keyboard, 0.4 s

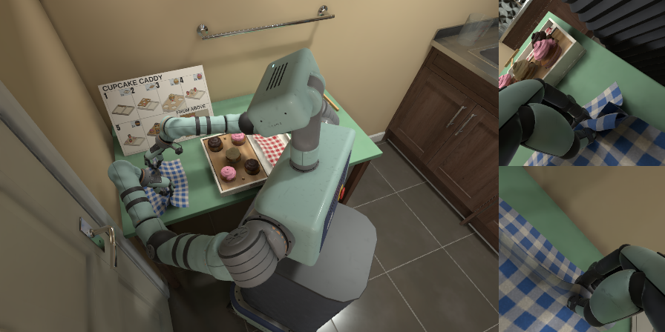R -362 879 688, -3 100 -2, -93 -3 -36, 0, tips 13 37 102, 17 48 105, 4 49 104. L -295 876 553, 3 100 1, -93 3 -36, 0, tips 14 -39 101, 18 -50 106, 3 -46 104. Base. Camera 1717, 1 78 62, 100 -2 0

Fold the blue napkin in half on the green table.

R> r2 w1 L> r2 thumb 0 -1 -1 index 0 1 -1 middle 0 1 0
